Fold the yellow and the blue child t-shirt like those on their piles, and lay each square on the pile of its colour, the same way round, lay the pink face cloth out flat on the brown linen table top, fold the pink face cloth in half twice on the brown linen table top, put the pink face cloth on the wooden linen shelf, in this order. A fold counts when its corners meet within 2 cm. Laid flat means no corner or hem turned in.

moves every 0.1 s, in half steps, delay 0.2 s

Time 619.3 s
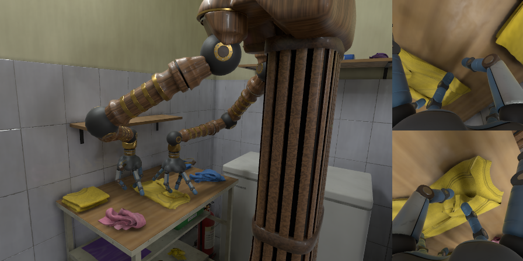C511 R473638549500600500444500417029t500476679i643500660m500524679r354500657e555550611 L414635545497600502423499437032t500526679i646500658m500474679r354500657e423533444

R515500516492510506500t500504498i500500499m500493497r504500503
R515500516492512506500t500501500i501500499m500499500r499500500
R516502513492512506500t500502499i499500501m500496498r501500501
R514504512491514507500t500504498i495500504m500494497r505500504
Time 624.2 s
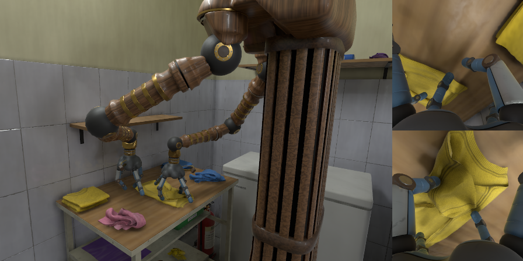C511 R471646546495600496430494429104t500438679i646500657m500562679r354500658e559558606 L414635545497600502423499437032t500526679i646500658m500474679r354500657e423533444

hold
hold
R504502499
R506502501
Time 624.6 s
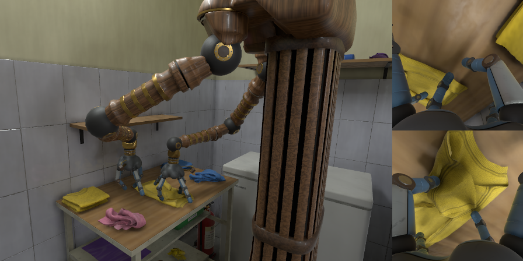C511 R470646546495600496430494429105t500438679i646500657m500562679r354500658e559558605 L414635545497600502423499437032t500526679i646500658m500474679r354500657e423533444

R507504502
R508504504
R509504505t500499500
R511504507
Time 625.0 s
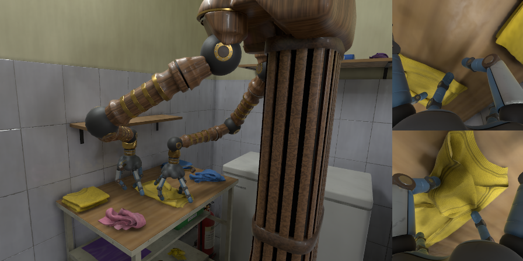C511 R471646546495600496430493428103t500440679i646500657m500562679r354500658e560557606 L414635545497600502423499437032t500526679i646500658m500474679r354500657e423533444

R511504507t500496501
R511504507t500495501
R509504508t500493502
R509504508
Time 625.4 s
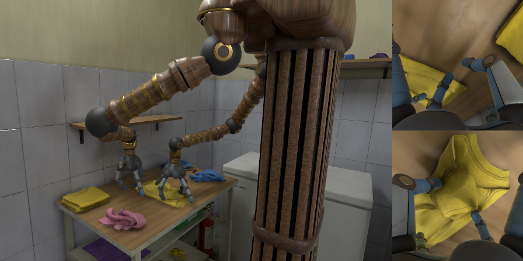C511 R472646548495600495430493428100t500442678i646500657m500562679r354500658e562557607 L414635545497600502423499437032t500526679i646500658m500474679r354500657e423533444

R509504508t500492502
R508504507t500492501
Rt500492501
Rt500492501
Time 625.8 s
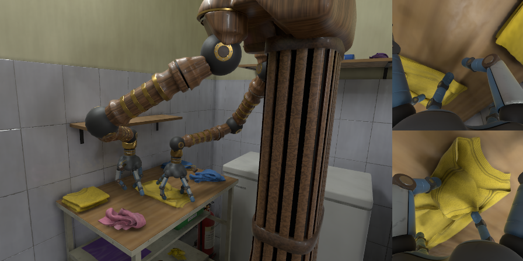C511 R474646549495600496430493429102t500440679i646500657m500562679r354500658e563557608 L414635545497600502423499437032t500526679i646500658m500474679r354500657e423533444

hold
hold
R506504501t500504501m500494500
R506502501t500511500m500489500
R503500500t500512500m500488500
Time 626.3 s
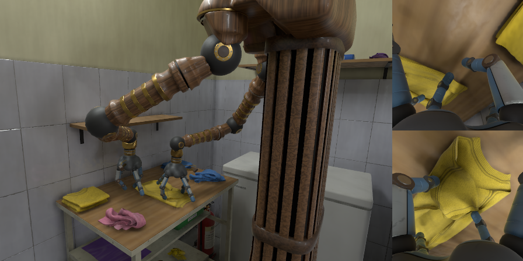C511 R474646549495600496430494429104t500438679i646500657m500562679r354500658e564557608 L414635545497600502423499437032t500526679i646500658m500474679r354500657e423533444

R500498497t500512500m500488500
R499494496t500502499m500497499
R497490492t500505499i496500503m500492498r503500503
R493488488t500508498i493500506m500488497r507500506
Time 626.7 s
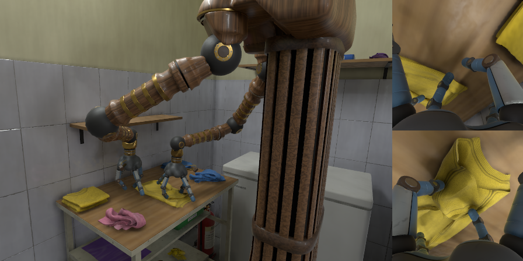C511 R474646549495600495430493429079t500450679i646500657m500549679r354500658e564557608 L414635545497600502423499437032t500526679i646500658m500474679r354500657e423533444

R490486487i492500506
R491480495i492500506r508500506
R494474502t500505499i492500506m500495499r508500506
R495472507t500497502i507500495m500507503r493500494
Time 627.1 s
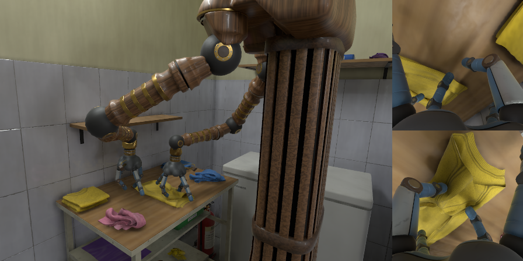C511 R471643547494600495430492429061t500458677i638500664m500538676r361500663e562557607 L414635545497600502423499437032t500526679i646500658m500474679r354500657e423533444

R495476509500502500500
R496486508500504500500t500496502i510500492
hold
hold
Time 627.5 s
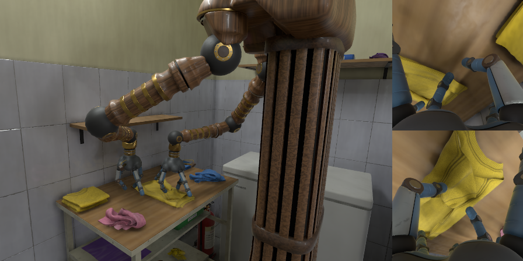C511 R470638549494600495429492430069t500455679i644500659m500544679r355500659e561555609 L414635545497600502423499437032t500526679i646500658m500474679r354500657e423533444

R500496513500504500500
R497492525500508500500
R496490534499510498500
R496490537500512497500
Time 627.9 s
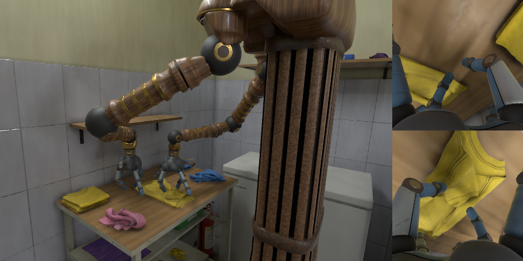C511 R469637552494600495427492432070t500455679i646500657m500545679r354500658e562555609 L414635545497600502423499437032t500526679i646500658m500474679r354500657e423533444

R495490542500514497500
R493492546500516497500
R491494550502516499500
R488494550502516499500
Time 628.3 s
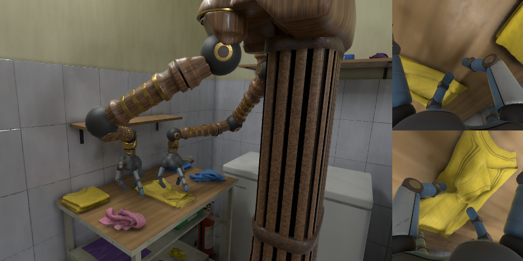C511 R468635561496600495420494440070t500455679i646500657m500545679r354500658e564554611 L414635545497600502423499437032t500526679i646500658m500474679r354500657e423533444

R487494551499516498500
R488496553499516498500
R487500551500516500500
R486502550500514500500
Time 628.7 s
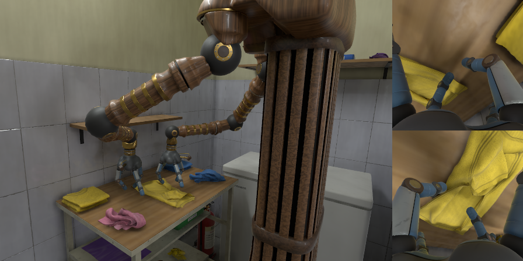C511 R465635573497600495413495451070t500455679i646500657m500545679r354500658e565553612 L414635545497600502423499437032t500526679i646500658m500474679r354500657e423533444

R486502547500514500500e492490506
R486504544500512500500e491490507
R487504541498510501500e492494503
R489504537498510501500
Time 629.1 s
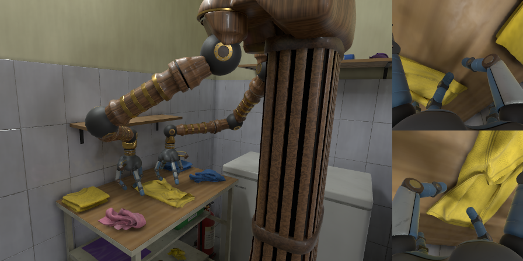C511 R461636584497600495408495460070t500455679i646500657m500545679r354500658e564552614 L414635545497600502423499437032t500526679i646500658m500474679r354500657e423533444

R489506531500510500500
R491506525501508502500
R496502514
hold
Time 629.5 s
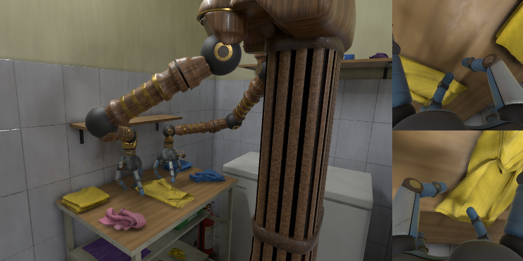C511 R458637591496600494406494467070t500455679i646500657m500545679r354500658e563551614 L414635545497600502423499437032t500526679i646500658m500474679r354500657e423533444

R503498500500500500500
hold
R503498498
R506500488500500503500
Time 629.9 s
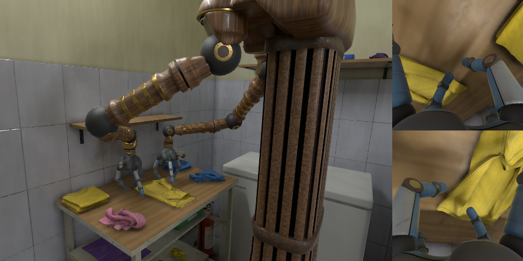C511 R458637592496600494406494467070t500455679i646500657m500545679r354500658e563551614 L414635545497600502423499437032t500526679i646500658m500474679r354500657e423533444

R510500477499502506500
R514498469501502507500
R514496466501502507500
R515498465499502508500
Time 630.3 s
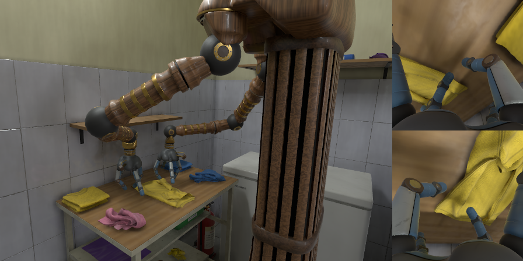C511 R460637587493600494406491468070t500455679i646500657m500545679r354500658e567554612 L414635545497600502423499437032t500526679i646500658m500474679r354500657e423533444

R515500465499504508500
R512500467497504510500e524514491
R514500469497502510500
R511500476500502510500
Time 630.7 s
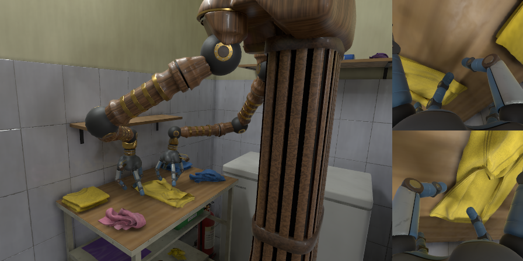C511 R462637580486599494406484471070t500455679i646500657m500545679r354500658e573557610 L414635545497600502423499437032t500526679i646500658m500474679r354500657e423533444

R509500480500502510500
R509502485499502508500
R506504488498502507500
R504512492
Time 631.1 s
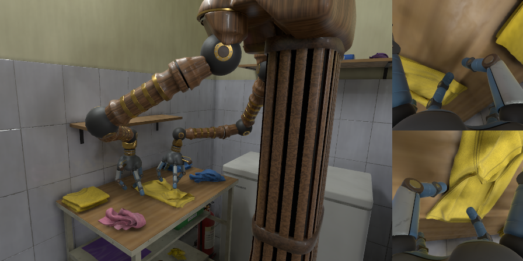C511 R464638576478597494407477472070t500455679i646500657m500545679r354500658e580561608 L414635545497600502423499437032t500526679i646500658m500474679r354500657e423533444

R502520496
R500522497
R500520497
R503512498
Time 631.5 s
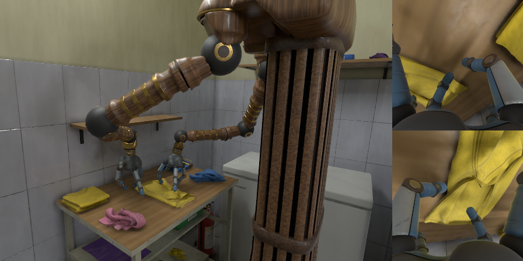C511 R464641575477597493407476473070t500455679i646500657m500545679r354500658e581562606 L414635545497600502423499437032t500526679i646500658m500474679r354500657e423533444

hold
hold
hold
R496498498
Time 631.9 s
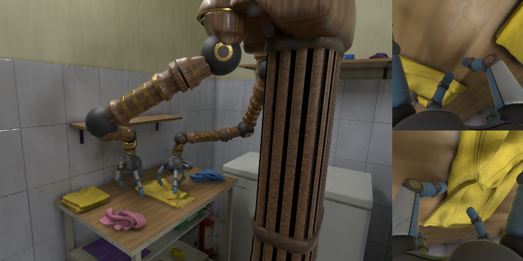C511 R464643574477597493407476473070t500455679i646500657m500545679r354500658e581563606 L414635545497600502423499437032t500526679i646500658m500474679r354500657e423533444

R491498495
R487498493
R485498491501502502500
R484500492
R483500491
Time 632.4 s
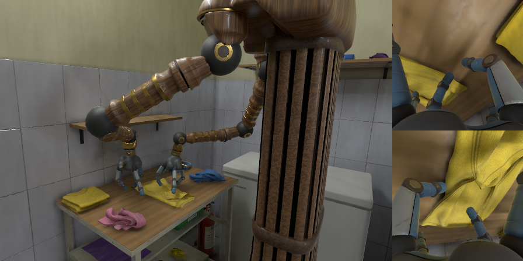C511 R462643573477597493407476473070t500455679i646500657m500545679r354500658e578563605 L414635545497600502423499437032t500526679i646500658m500474679r354500657e423533444

R481498492
R481498495
R479498496
R478498497
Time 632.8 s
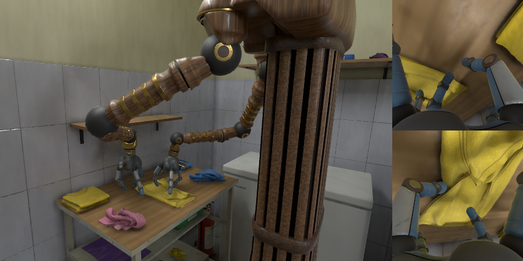C511 R457643572477597494407476473070t500455679i646500657m500545679r354500658e573563604 L414635545497600502423499437032t500526679i646500658m500474679r354500657e423533444

R480498498
R480498501
R480496501
R481496502
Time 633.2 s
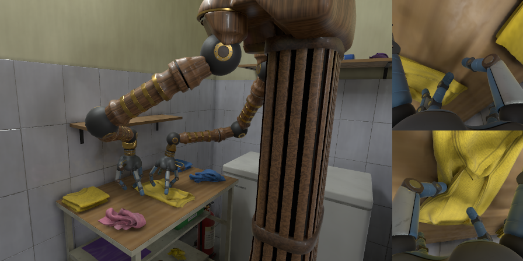C511 R452643571477597494407476473070t500455679i646500657m500545679r354500658e568562603 L414635545497600502423499437032t500526679i646500658m500474679r354500657e423533444

R482496504
R484498502
R488498502
R490498503
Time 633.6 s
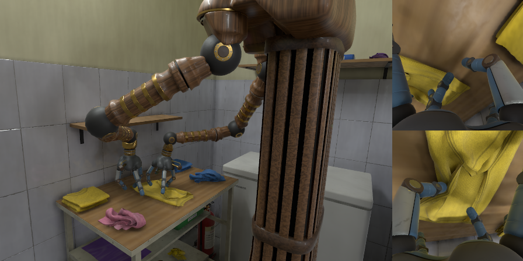C511 R448643572477597494407476473070t500455679i646500657m500545679r354500658e564562603 L414635545497600502423499437032t500526679i646500658m500474679r354500657e423533444

hold
R500498500
hold
hold
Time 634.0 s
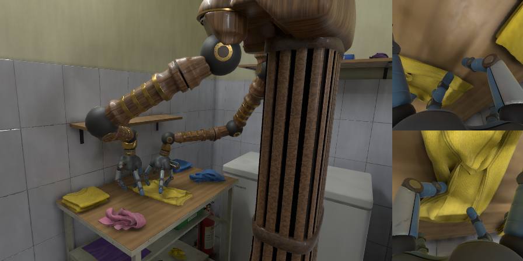C511 R446643573477597494407476473070t500455679i646500657m500545679r354500658e563561603 L414635545497600502423499437032t500526679i646500658m500474679r354500657e423533444

R501498502 L501498494
R497496502500502500500 L498496488
R492496506 L497496487502500499500
R491496507500502500500 L498496484
R491494507e485490507 L499496483
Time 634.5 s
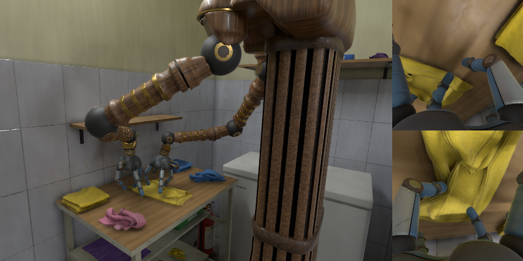C511 R445642573477597494406476474070t500455679i646500657m500545679r354500658e562561603 L413634544497600502423499437032t500526679i646500658m500474679r354500657e423533442

R491494507500502500500e485490507 L498494481502500499500
R490496510e484492502 L499494480
R490496510500502500500e484494500 L502494480502500499500
R489496509500504500500e484494500 L502496480
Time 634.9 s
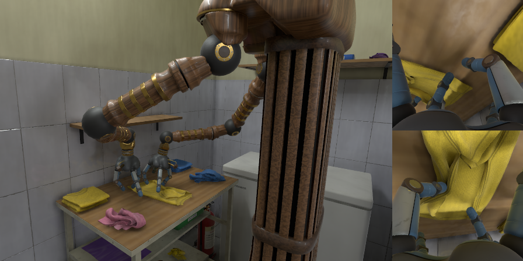C511 R442642575477597494406476476070t500455679i646500657m500545679r354500658e559559604 L413634540498600504423501437032t500526679i646500658m500474679r354500657e422533437

R489496509e484494500 L501496479502500499500
R487498510e484492500 L502496480
R489498511501502502500e484492500 L505496481
R489498509 L505498481502500499500
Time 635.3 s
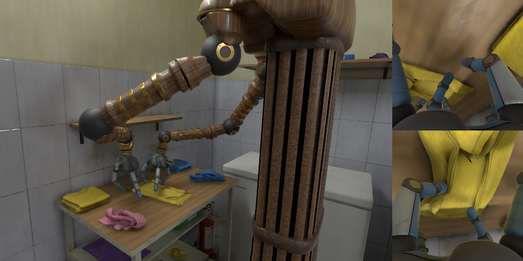C511 R439641578477597494406476477070t500455679i646500657m500545679r354500658e557558604 L413633535499600505423502437032t500526679i646500658m500474679r354500657e422533432

R489498509 L505498481
R492498509500502500500 L508496484
R492498509 L507496487
R493498508 L506498488
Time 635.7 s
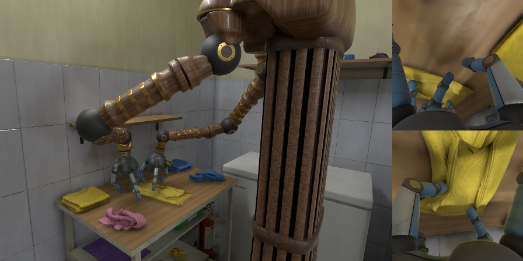C511 R436641580477597495405476478070t500455679i646500657m500545679r354500658e554557604 L414633531500600506423504437032t500526679i646500658m500474679r354500657e423533427

R497498505 L507498489502500499500
R498498501 L505498493
R500498500
hold
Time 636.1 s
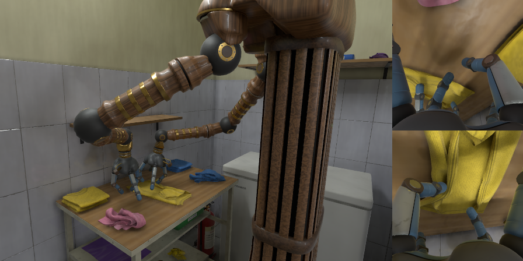C511 R435641581477597495405476479070t500455679i646500657m500545679r354500658e553556604 L415633529500600507423504437032t500526679i646500658m500474679r354500657e423533424

hold
R503498500
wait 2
R504498499
hold
R503498500
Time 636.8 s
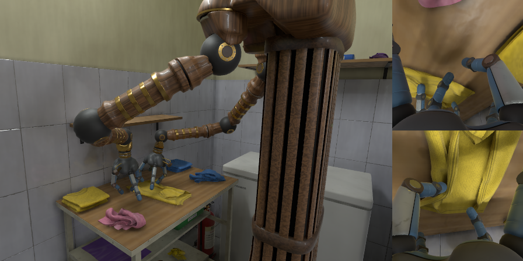C511 R435641581477597495405476479070t500455679i646500657m500545679r354500658e553556604 L415633529500600507423504437032t500526679i646500658m500474679r354500657e423533424

hold
hold
R500498503
R495498507498502501500
R491498507
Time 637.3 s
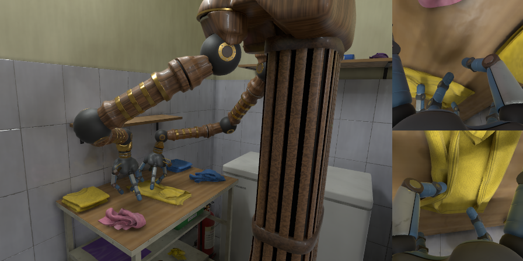C511 R435641582477597495405476479070t500455679i646500657m500545679r354500658e553556604 L415633529500600507423504437032t500526679i646500658m500474679r354500657e423533424

R489498509
R487498510
R487498510
R486498511
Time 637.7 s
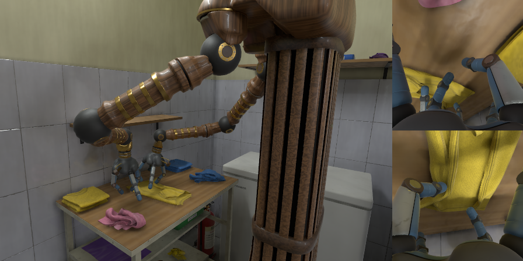C511 R432641584476597494405476480070t500455679i646500657m500545679r354500658e550555604 L415633529500600507423504437032t500526679i646500658m500474679r354500657e423533424

R486498511
R484498512
R483496511
R483496514
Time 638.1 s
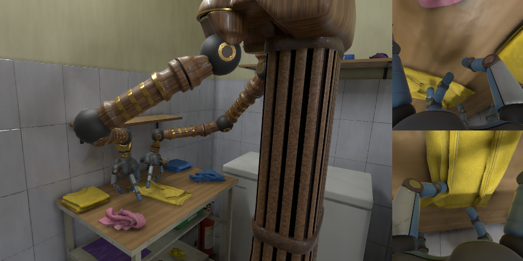C511 R428641586476597494405476480070t500455679i646500657m500545679r354500658e547554603 L415633529500600507423504437032t500526679i646500658m500474679r354500657e423533424

R483498511
R484500512
R484498512e474484500
R483496511
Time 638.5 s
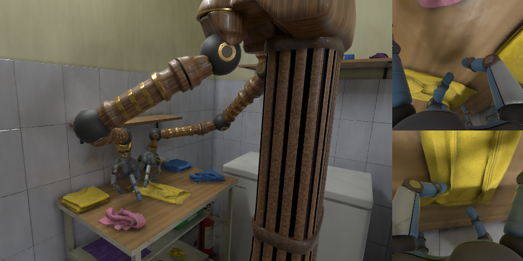C511 R424641589476597494405476480070t500455679i646500657m500545679r354500658e542552603 L415633529500600507423504437032t500526679i646500658m500474679r354500657e423533424

R484496512
R485498510
R487498510
R489498509
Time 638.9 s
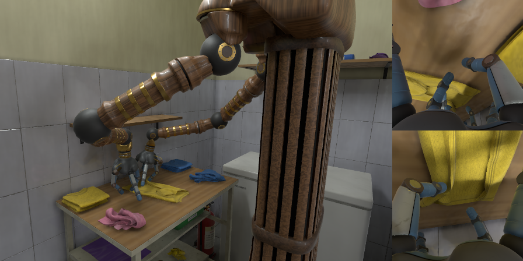C511 R419641591476597494405476480070t500455679i646500657m500545679r354500658e538549603 L415633529500600507423504437032t500526679i646500658m500474679r354500657e423533424

R488498507
R491498507
R493498508
R497498502
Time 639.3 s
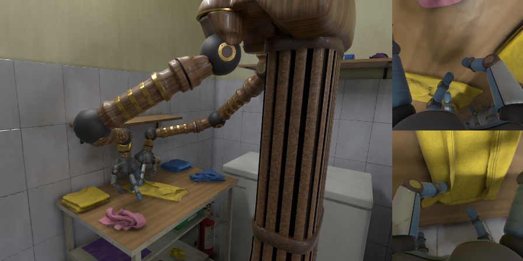C511 R416641593476597494405476480070t500455679i646500657m500545679r354500658e535547602 L415633529500600507423504437032t500526679i646500658m500474679r354500657e423533424

hold
hold
hold
L517496492t500506500m500494500
L532496482497500500500t500511500m500489500
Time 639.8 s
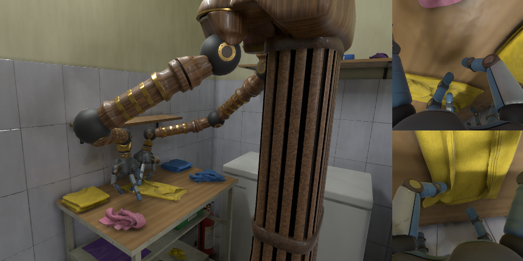C511 R415641594476597494405476480070t500455679i646500657m500545679r354500658e534547601 L415633529500600507423504437032t500526679i646500658m500474679r354500657e423533424

L542494479497498500500t500516500m500484500
L545494480t500518500m500482500
L548496480499498498500t500518500m500481500
L552498482t500518500m500481500
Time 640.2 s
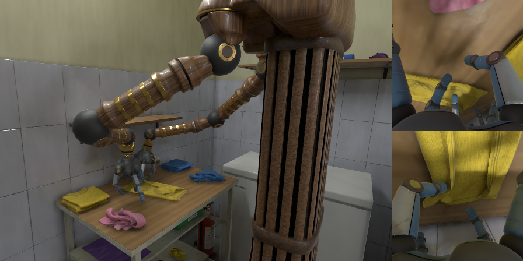C511 R416641594476597494405476480070t500455679i646500657m500545679r354500658e534547601 L421632525500600506423504436057t500539679i646500658m500462679r354500657e424534420

L554496485497498500500m500486500
L557496488496496498500
L558498492
L557498495496498498500
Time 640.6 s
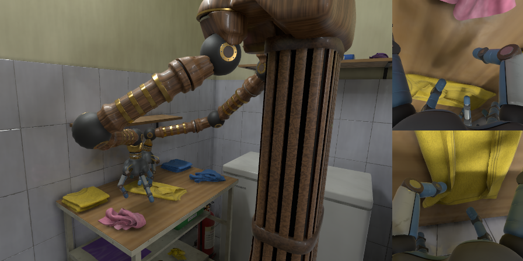C511 R416641593476597494405476480070t500455679i646500657m500545679r354500658e534547601 L432631522501600505424504435097t500559679i646500658m500442679r354500657e426536417

L557498501497496500500
L557500508497496500500
L561502516497496500500
L564502523500496500500
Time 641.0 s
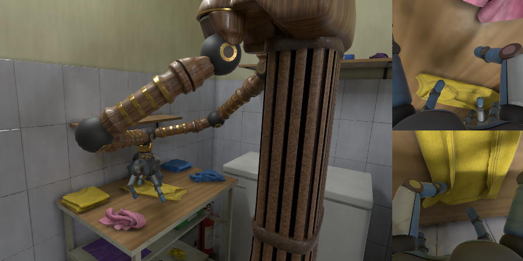C511 R416641594476597494405476480070t500455679i646500657m500545679r354500658e534547601 L445631521501600503426503432100t500560679i646500658m500440679r354500657e428540419

L566504529500496500500
L566504535498496501500
L562506540498496501500
L555506543500496500500
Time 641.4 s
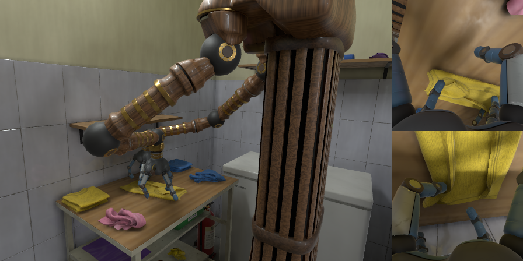C511 R416641594476597495405476480070t500455679i646500657m500545679r354500658e534547601 L458632527501600502428502430100t500560679i646500658m500440679r354500657e431545428

L546508542500496500500
L539508543498496501500
L529510546498496501500
L523514545500496500500
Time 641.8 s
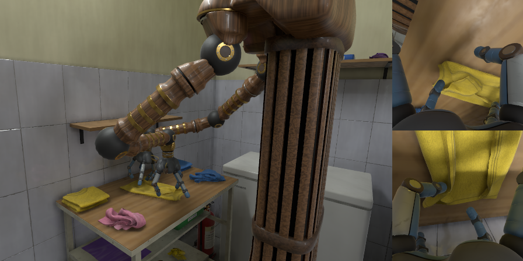C511 R416641594476597494405476480070t500455679i646500657m500545679r354500658e534547601 L469634536501600501431501428100t500560679i646500658m500440679r354500657e435550440

L516516546501496502500
L510518545501496502500
L509518544501496502500
L505516542501496502500
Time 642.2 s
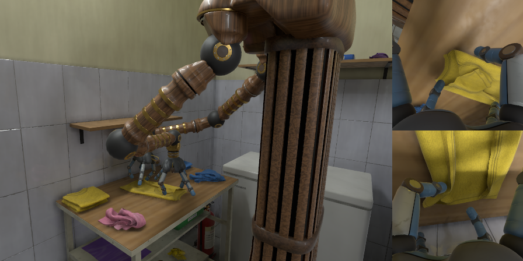C511 R416641594476597494405476480070t500455679i646500657m500545679r354500658e534547601 L473638547500600500433500426100t500560679i646500658m500440679r354500657e439553451

L501514537
L499512531500498500500
L501506517
L501500504503498500500
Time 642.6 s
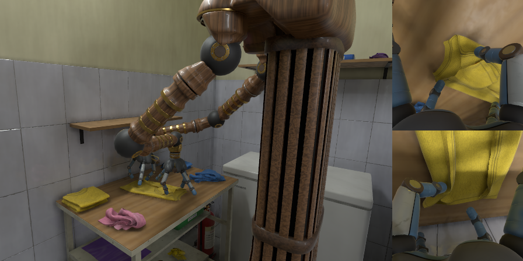C511 R416641594476597494405476480070t500455679i646500657m500545679r354500658e534547601 L474642556500600499435499424100t500560679i646500658m500440679r354500657e442554460

L502498499
hold
L502500499
L500502500
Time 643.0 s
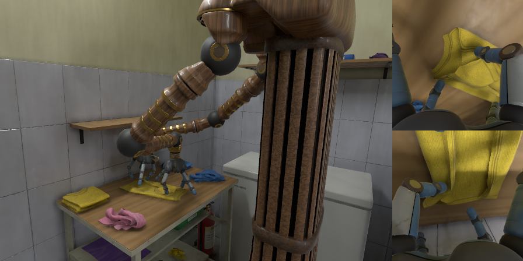C511 R416641594476597494405475480070t500455679i646500657m500545679r354500658e534547601 L474642558500600500436500423100t500560679i646500658m500440679r354500657e442554460

L500506500500498500500
L497508500500496500500
L496508501501494502500
L496508501501494502500
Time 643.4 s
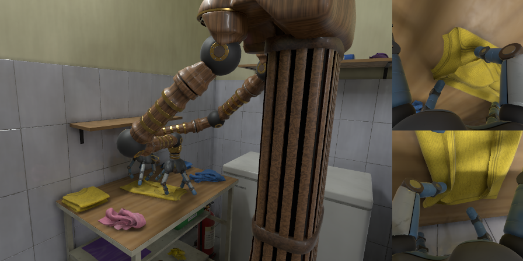C511 R416641594476597494405475480070t500455679i646500657m500545679r354500658e534547601 L474643558500600500437500423100t500560679i646500658m500440679r354500657e443555460

L497510500500496500500
L496510501500496500500
L496508501500494500500
L496508501
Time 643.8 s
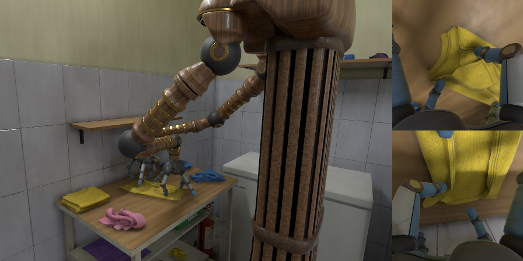C511 R416641594476597494405475480070t500455679i646500657m500545679r354500658e534547601 L472646558500600500440500420100t500560679i646500658m500440679r354500657e444556460

L497506500501496502500
hold
hold
L502502496500502500500
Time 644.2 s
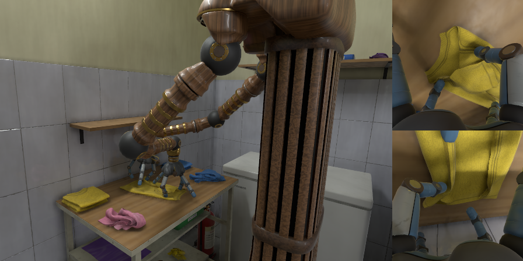C511 R416641594476597494405475480070t500455679i646500657m500545679r354500658e534547601 L471647559500600500443500418100t500560679i646500658m501441679r354500657e444556460

R500498500 L502502493
L504500489500504500500
R499498498 L504500486
R499498498 L504502486500504500500m500500501
